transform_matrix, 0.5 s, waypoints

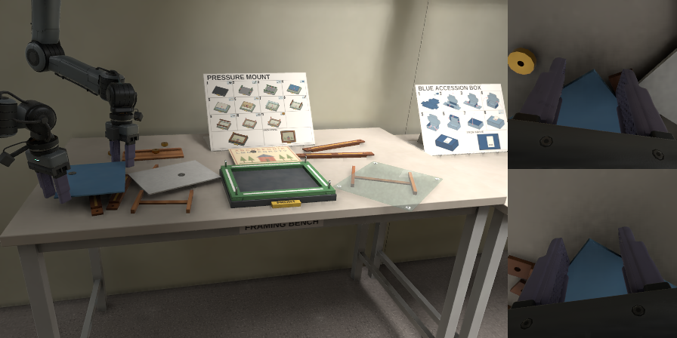R 266 -102 40, 2 8 -100, -98 19 0, 50. L 273 165 40, -2 -8 -100, 98 -19 -1, 51. Base. Camera 1017 -814 485, -28 89 -37, 95 31 3
right matrix: -0.189 -0.982 0.019 0.266 -0.978 0.190 0.082 -0.102 -0.084 -0.003 -0.996 0.040; gripper: 0.050
left matrix: 0.193 0.981 -0.022 0.273 0.978 -0.194 -0.082 0.165 -0.085 -0.006 -0.996 0.040; gripper: 0.051
base: 0.000 0.000 0.000

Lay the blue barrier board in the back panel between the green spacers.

right matrix: -0.184 -0.983 0.017 0.265 -0.978 0.185 0.095 -0.098 -0.096 0.000 -0.995 0.087; gripper: 0.046
left matrix: 0.183 0.983 -0.019 0.273 0.978 -0.184 -0.096 0.161 -0.098 -0.001 -0.995 0.087; gripper: 0.047
